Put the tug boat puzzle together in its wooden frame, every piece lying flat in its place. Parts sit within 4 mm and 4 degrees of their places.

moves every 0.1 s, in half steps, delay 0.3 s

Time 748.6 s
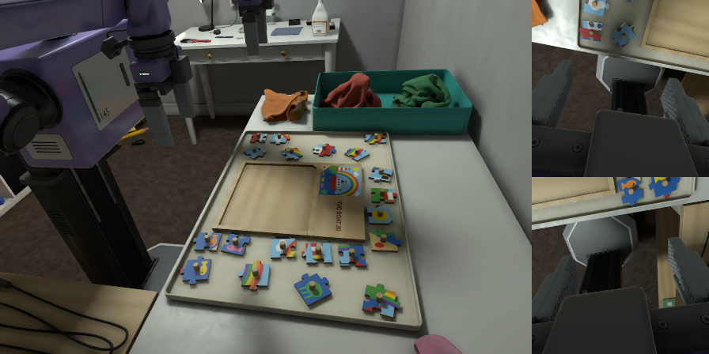C536 R453568382500600500482500402094e392515325 L489558464500600500482500402094e437500531

hold
B505500498
B516500493
B532500486
B545499480
B554499477
B557499476
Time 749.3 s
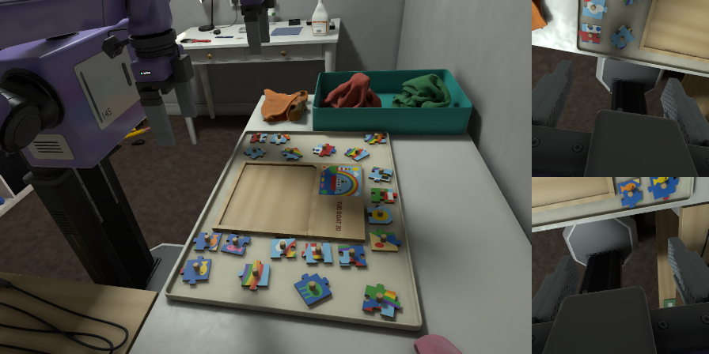C536 R457567380501600500481500402094e396515324 L494558462501600500481500402094e445500528

B555499477
B548499479
B535499485
B520500492
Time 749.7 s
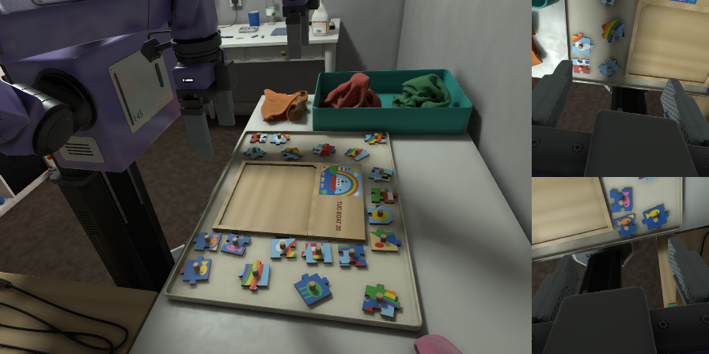C536 R477568369500600500474500403094e410515317 L519559447500600500474500403094e473500518

hold
hold
hold
hold
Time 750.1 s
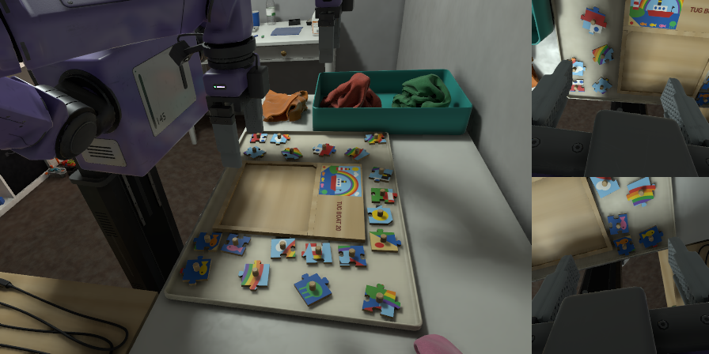C536 R485568363500600500471500404094e416515314 L530559441500600500471500404094e485500513

hold
R518506499500492500493 L509506491500500500493
R534512503500484500479 L509510485500502500479
R558526504500472502500 L518522471500504500500
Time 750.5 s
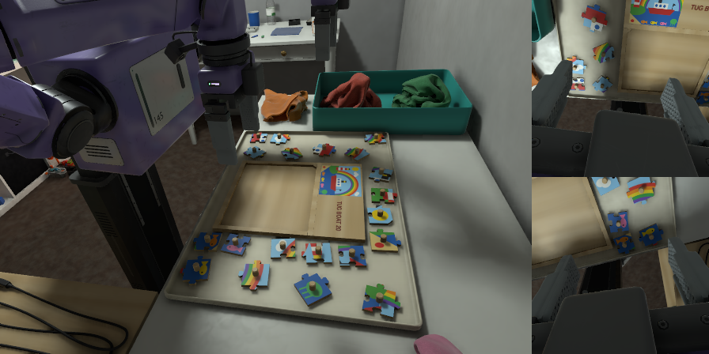C536 R484568364500600500471500404094e416515314 L528558441500600500471500404094e485500513

R578542502500464502485 L529536462500504500485
R596560501500456500500e587526513 L536552453500504500500
R604574502500452498483e593538513 L538562451500506500483
R606586504500450498500e597548517 L536572449500506500500
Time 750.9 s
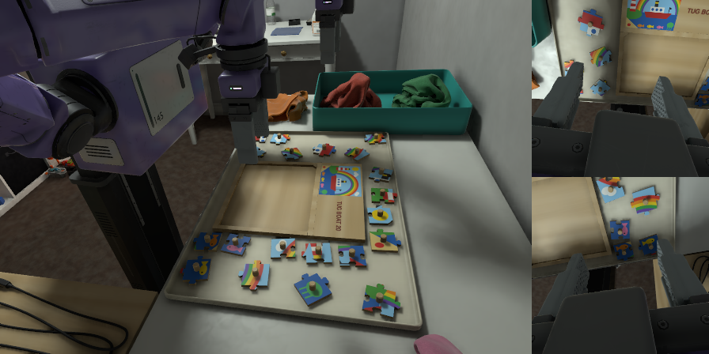C536 R493572365499600500486500401058e425515316 L531562437500600500469500405058e488501508

R606594504500450498489e597554521 L536578449500506500489
R608602504500448498500e594564527 L536586449498504500500
R608608504500448498500e592572533 L538592449498504500500
R608614504500450498500e589582541 L538598449498506500500
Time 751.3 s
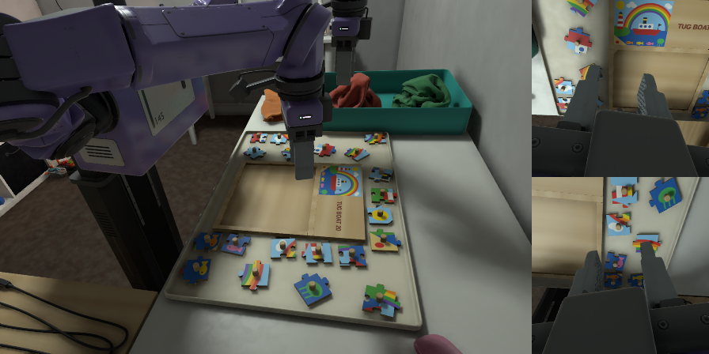C536 R512587365499600500516500401030e442522320 L538574428499600501466501406030e495506498

R606618504500450498500e585586549 L536600449500506498500
R600616504500454498500e574588554 L534598452500506498500
R590606503500458496500e564582557 L529590456
R568584501500468496500e548568550 L523570468498502498500
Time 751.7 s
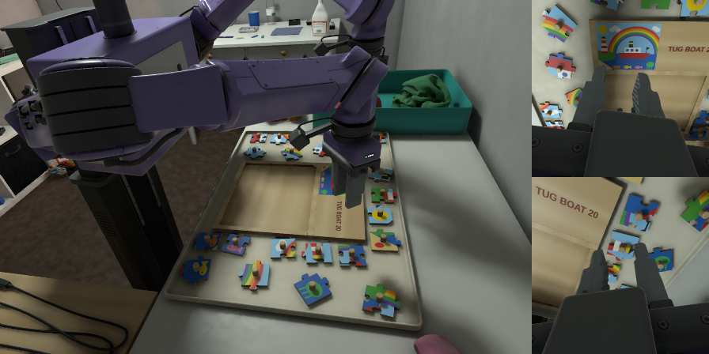C536 R529604366498600500543500410030e455532325 L544589419499600500463500407030e501513490

R546558501500478496500e529552534 L516548479498502498500
R524528500500488498500e513526519 L509524491
hold
R502500500
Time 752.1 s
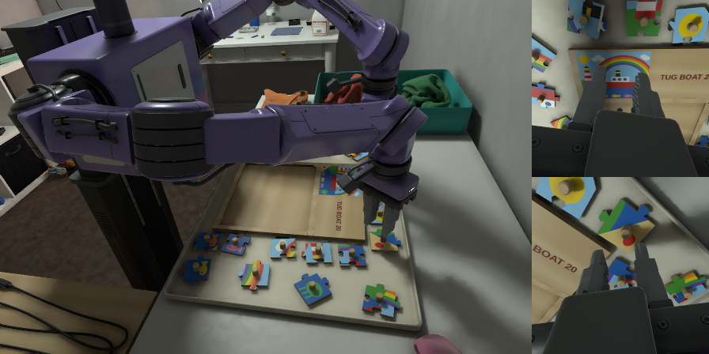C536 R544623367499600500564501423030e468547336 L550605412499600501461500408030e506524480

L498500500
hold
R502502500
R502516500
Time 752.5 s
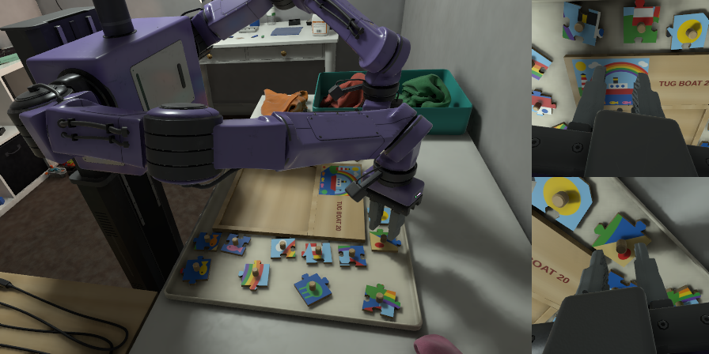C536 R546625367499600500567500426030e470551339 L550607411500600500461500408030e507526478

R502530500
R502534500
R502526500500500500495
R500516500
R500508500500500498480
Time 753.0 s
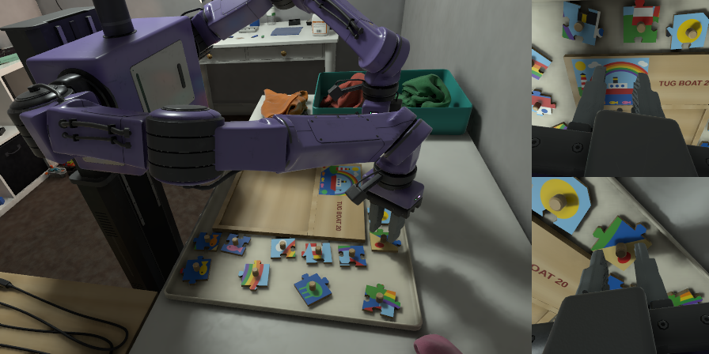C536 R546628367499600500567501425030e470553340 L550607411500600500461500408030e507526478

R500504500
hold
hold
R498480500 L502502498
